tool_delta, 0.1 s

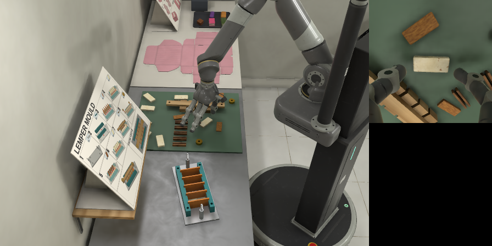R 76 1212 1363, -1 100 -2, -68 -3 -73, 77, tips 0 -51 176, 30 125 156, 0 49 178, -30 124 157. Base. Camera 1269, -1 68 74, 100 2 0

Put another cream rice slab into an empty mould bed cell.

R500499517500499500499t500500500i500500500m500500500r500500500 B500500500
